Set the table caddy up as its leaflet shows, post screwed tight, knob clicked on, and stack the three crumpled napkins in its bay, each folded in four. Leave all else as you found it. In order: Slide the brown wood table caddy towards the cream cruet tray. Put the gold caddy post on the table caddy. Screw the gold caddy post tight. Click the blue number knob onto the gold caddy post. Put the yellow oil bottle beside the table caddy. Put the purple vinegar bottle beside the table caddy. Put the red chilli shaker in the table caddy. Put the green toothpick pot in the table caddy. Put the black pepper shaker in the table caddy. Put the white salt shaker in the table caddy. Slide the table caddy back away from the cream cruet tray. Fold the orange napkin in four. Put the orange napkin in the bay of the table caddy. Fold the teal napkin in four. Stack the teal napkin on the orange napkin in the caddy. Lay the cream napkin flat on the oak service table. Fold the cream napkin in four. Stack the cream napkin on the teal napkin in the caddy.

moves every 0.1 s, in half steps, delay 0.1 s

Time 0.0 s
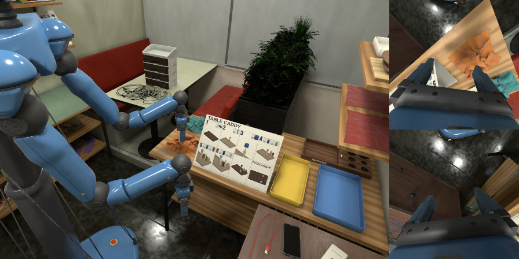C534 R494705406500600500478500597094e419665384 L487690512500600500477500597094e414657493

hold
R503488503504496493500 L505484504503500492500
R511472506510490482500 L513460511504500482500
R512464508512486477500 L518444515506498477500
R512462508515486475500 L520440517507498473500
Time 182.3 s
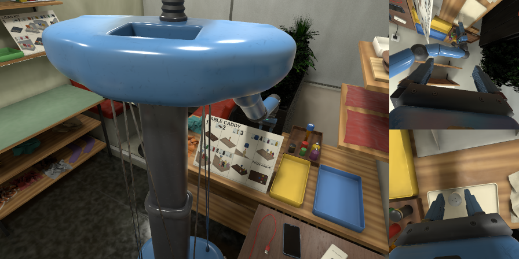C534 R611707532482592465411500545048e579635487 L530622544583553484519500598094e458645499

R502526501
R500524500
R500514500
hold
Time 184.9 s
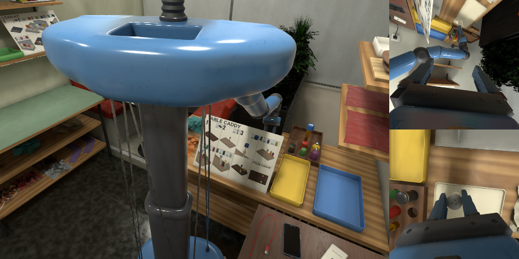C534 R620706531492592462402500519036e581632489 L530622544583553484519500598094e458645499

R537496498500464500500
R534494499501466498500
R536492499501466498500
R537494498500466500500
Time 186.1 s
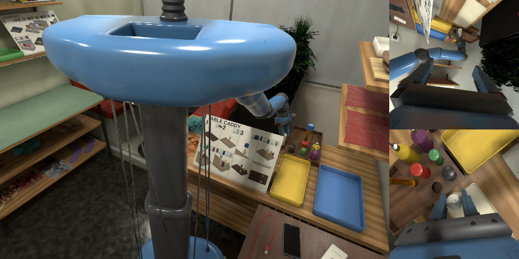C534 R645703531522592468418500443036e585632487 L530622544583553484519500598094e458645499

R535494501500466500500
R535494501500466500500
R535494501501466498500
R535494501501466498500
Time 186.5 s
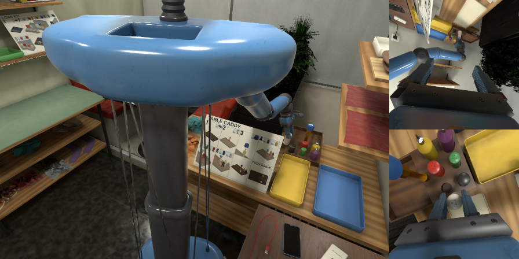C534 R652702531529592475436499423036e586633485 L530622544583553484519500598094e458645499

R534494501500466500500
R532498500500466500500
R530510499500472500500
R523518501500478500500
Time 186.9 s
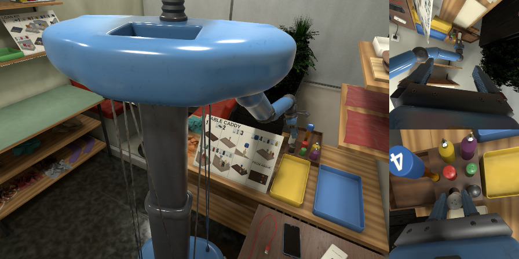C534 R661702531536592484460500408036e588634482 L530622544583553484519500598094e458645499

R512514502
R503504499500496500500
hold
R498498499
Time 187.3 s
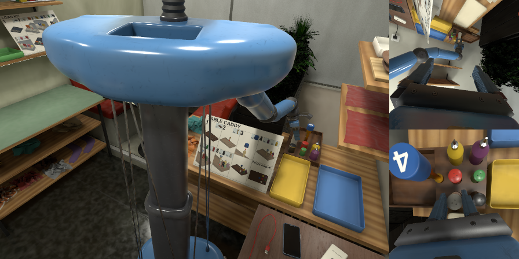C534 R664705532537592487468499405036e589633482 L530622544583553484519500598094e458645499

hold
hold
R498504499
R498510499
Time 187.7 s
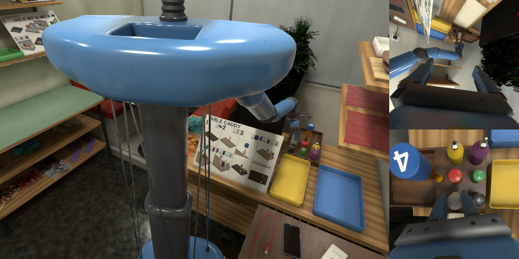C534 R663705531537592487468499405036e589633482 L530622544583553484519500598094e458645499

R500512500
R500512500
R500514500
R500516500
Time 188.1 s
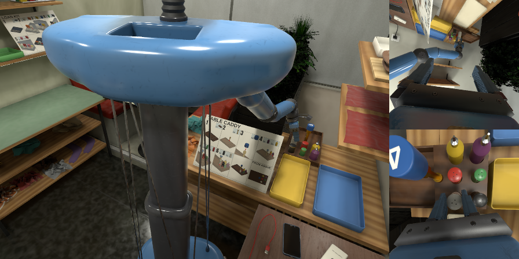C534 R663707531537592487468499405036e589632483 L530622544583553484519500598094e458645499

R498516499
R498516499
R500514500
R500510500
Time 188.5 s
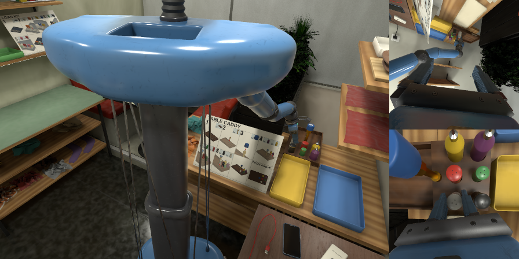C534 R663711532537592487468499405036e590630484 L530622544583553484519500598094e458645499

hold
R498502499
hold
hold
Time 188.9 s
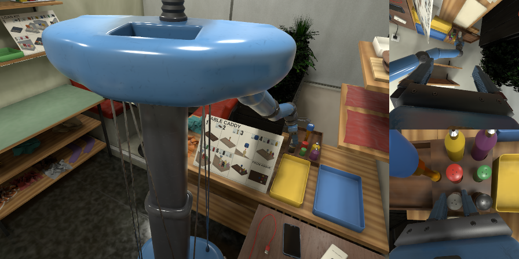C534 R663713532537592487468499405036e591629485 L530622544583553484519500598094e458645499

R500500500502500501510
hold
R501498498500500500500
hold
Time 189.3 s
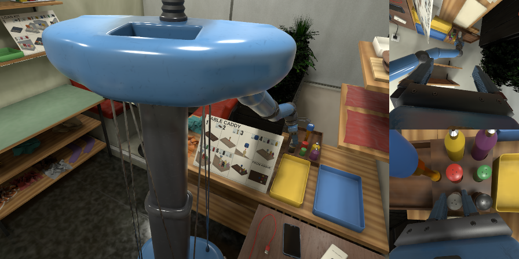C534 R663713532537592487468500405039e591630484 L530622544583553484519500598094e458645499

R500500500
hold
hold
hold
R500466500
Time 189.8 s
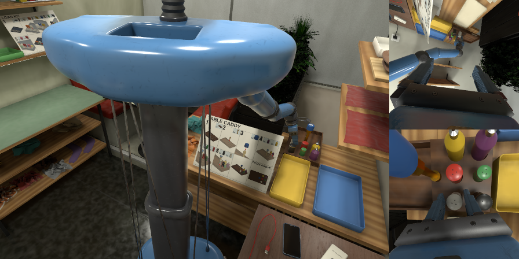C534 R663713532537592487468500405046e591629484 L530622544583553484519500598094e458645499

R500436500500502500500
R498438499501508503500
R496452499503516503500
R496466499504524506500
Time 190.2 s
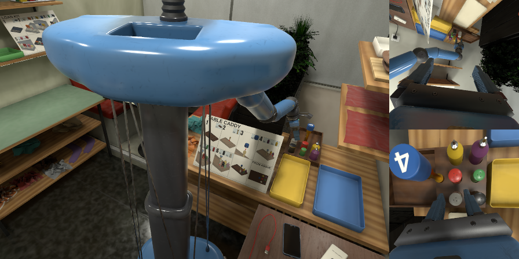C534 R663703532536592487465500406046e589633482 L530622544583553484519500598094e458645499

R496478501504528506500
R497490501503518503500
hold
hold
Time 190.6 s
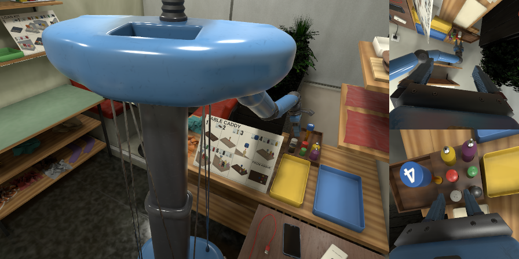C534 R662698532531594484450501413046e590631483 L530622544583553484519500598094e458645499

hold
R496490501503512503494
R492486504506526506500
R492486504506530508500
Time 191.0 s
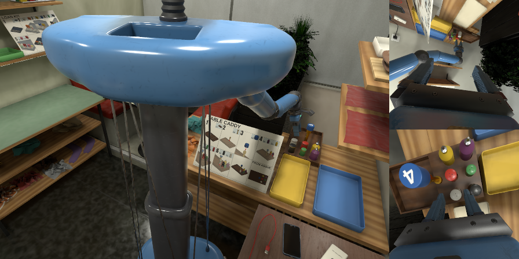C534 R662696532528595484444502417046e591630483 L530622544583553484519500598094e458645499

R492488504506530508500
R492488506506530506500
R490490505506530506500
R490492505506530506500
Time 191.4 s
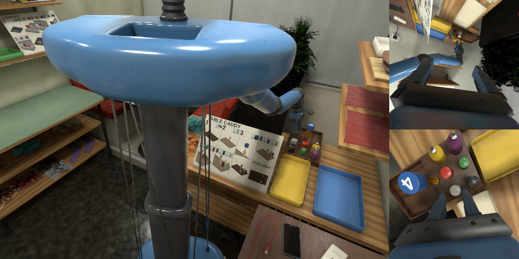C534 R660694533519597483427502432040e594625486 L530622544583553484519500598094e458645499

R490492505506532508500
R492492504506532508500
R492496504506530506500
R494498504505530504500
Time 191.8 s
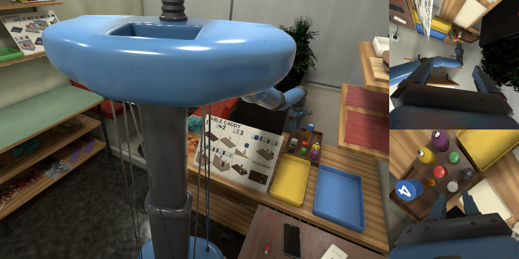C534 R658693534508598484411500454040e598619488 L530622544583553484519500598094e458645499

R494496504506530502500
R494494504506530500500
R494496504506530500500
R494496504506530500500
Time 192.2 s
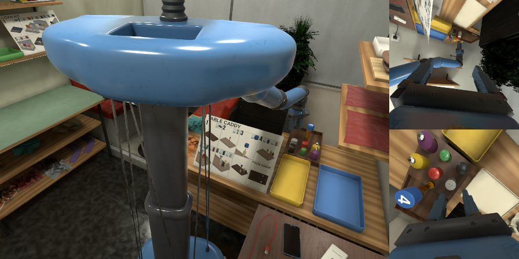C534 R657692535505599486404501474040e598619488 L530622544583553484519500598094e458645499

R494496504506532500500
R497498503506532500500
R497498503506530500500
R494498504504530499500
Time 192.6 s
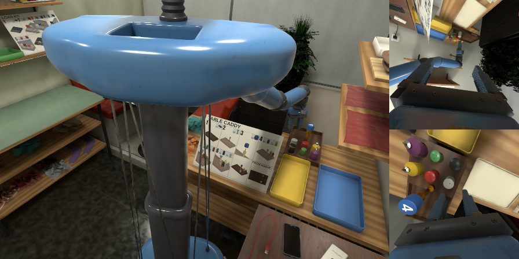C534 R656691536502600491400502498040e598620487 L530622544583553484519500598094e458645499

R494498504504530499500
R496496505506530500500
R497498503506532500500
R497498503506532500500
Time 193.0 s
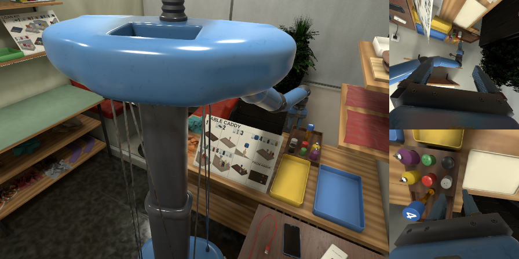C534 R655691538500600495402501521040e598622486 L530622544583553484519500598094e458645499

R497500503506530500500
R497500503506530500500
R497498503506528500500
R499498502504518499500
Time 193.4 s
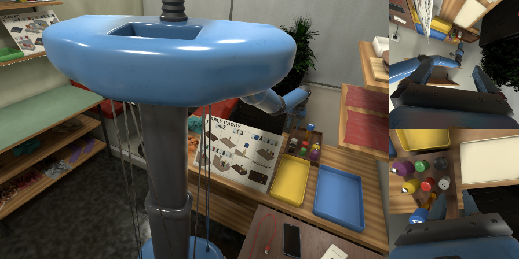C534 R654691538500600500411500546040e597625484 L530622544583553484519500598094e458645499

hold
hold
hold
B504499500
B510497500
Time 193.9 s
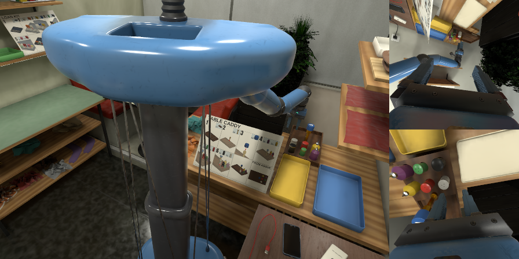C534 R654691538500600501413500549040e597625483 L530622544583553484519500598094e458645499

R499500502 B517494500
B522492500
B525491500
B527490500
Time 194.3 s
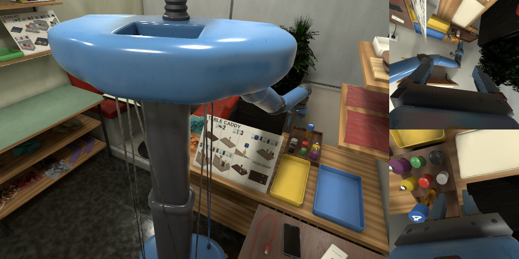C534 R657690544500600501412500548040e600626489 L533621549583553484519500598094e461645505

B527491500
B524492500
B519493500
R497496495500500500500 B513495500
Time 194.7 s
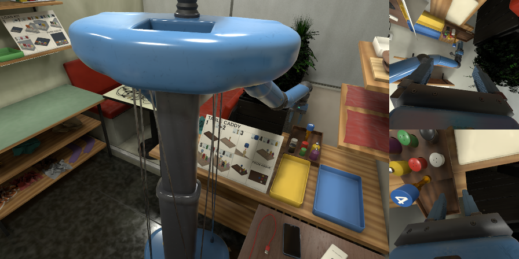C534 R663692556500600500412500548040e605626500 L540622561583553484519500598094e467645516

R497496495 B507498500
hold
hold
hold
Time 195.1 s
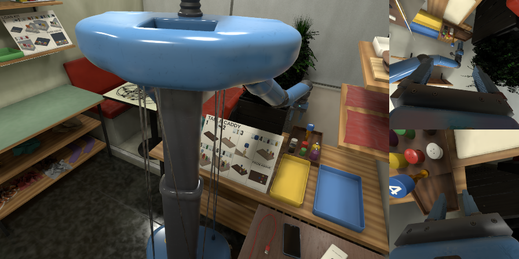C534 R665691560499600500412500548040e608625504 L542622565583553484519500598094e469645520

hold
hold
hold
hold
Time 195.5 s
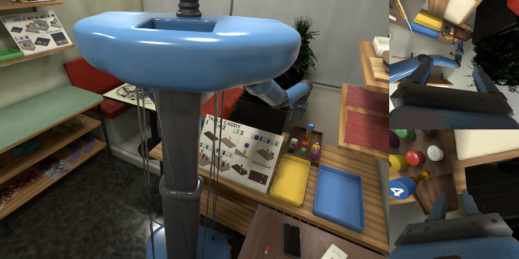C534 R665691559500600500412500548040e607625504 L541621564583553484519500598094e469645520

hold
hold
hold
hold
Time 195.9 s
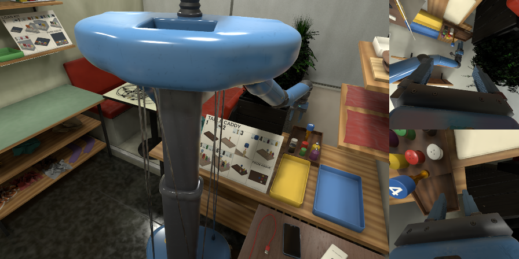C534 R665691559500600500412500548040e607625504 L541622564583553484519500598094e469645520

hold
hold
hold
hold
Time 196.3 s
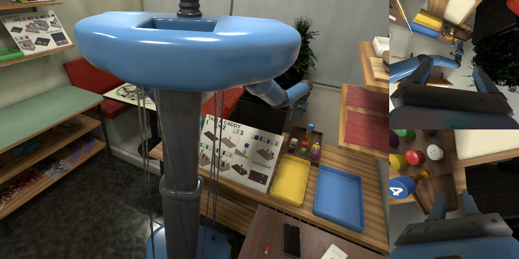C534 R665691559500600500412500548040e607625504 L541622564583553484519500598094e469645520

hold
R498502499 L499502497
R500514500e500516500 L498514499e500516500
R500530500e500532500 L500530500e499532502
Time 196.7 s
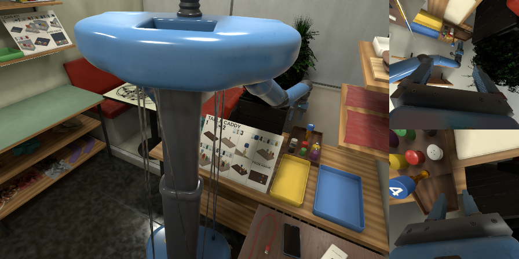C534 R665692559500600500412500548040e607626504 L541622564583553484519500598094e469646520

R500544500e500542500 L502544501e500542500
R500552500e500540500 L502552501e497546495
R500550500e500538500 L500550500e497544495
R500540500e500538500 L498540499e500540500
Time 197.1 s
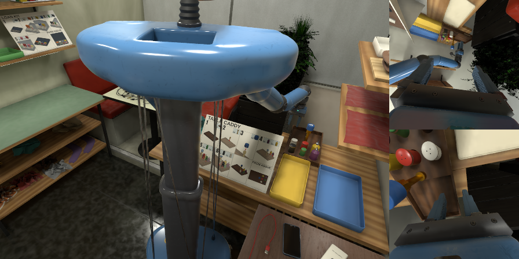C534 R665701559500600500412500548040e607633504 L541631564583553484519500598094e469654519

R501536498e500540500 L498536499e499540502
R499536497e500542500 L498536499e501540503
R498538499e500542500 L500538500e502540501
R500538500e500540500 L500538500e502540501
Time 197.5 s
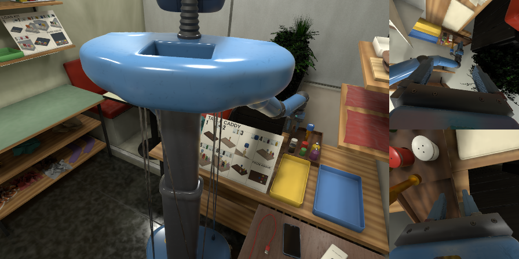C534 R665710559500600500412500548040e608642504 L541640564583553484519500598094e469663519

R500532500e500540500 L500530500e503536505
R500516500e500532500 L501516498e504524508
hold
hold
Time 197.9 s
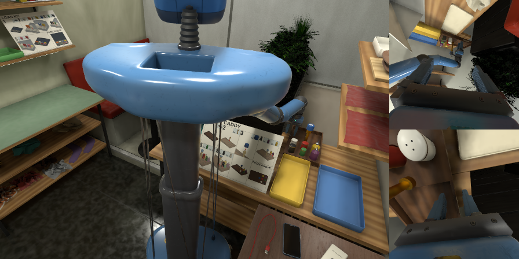C534 R665716559499600500412499548040e607651504 L541647564583553484519500598094e469670520

hold
hold
R500504500500500500496
R500518500
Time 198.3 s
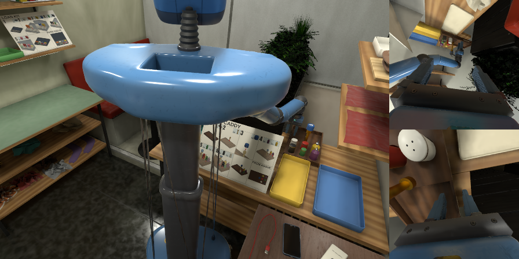C534 R665716559500600500412500548040e607651504 L541647564583553484519500598094e469670520

R500532500500498500490
R500538500500496500500
R500536500
R500522500
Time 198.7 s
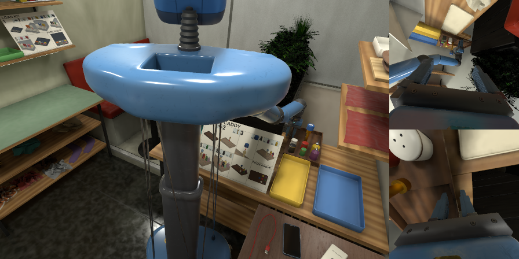C534 R665722559499600500412499547030e608649505 L541647564583553484519500598094e469670520

hold
hold
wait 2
R500500500500500500470
hold
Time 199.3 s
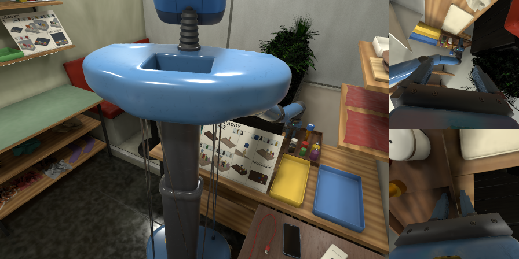C534 R665725559500600500412500547030e609648505 L541647564583553484519500598094e469670520

hold
hold
hold
hold
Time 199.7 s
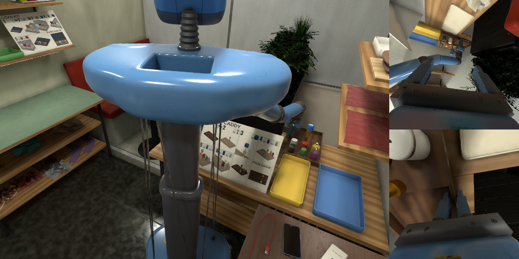C534 R665725559500600500412500547007e609648505 L541647564583553484519500598094e469670520

hold
hold
R498500499500498500500
hold
hold
